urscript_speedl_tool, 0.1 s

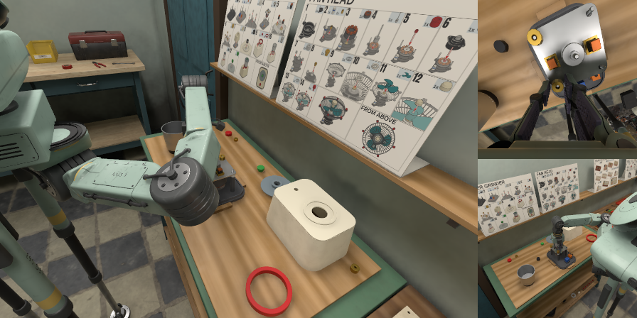R -118 478 661, -1 100 0, 9 0 -100, 25. Base. Camera 615, 2 58 81, 100 -3 0

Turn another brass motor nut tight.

speedl(in_tool([0.007, 0.004, 0.004, -0.04, 0.03, -2.24]), a=5)
rq_move(203)
set_base([0.000, 0.000, 0.00])
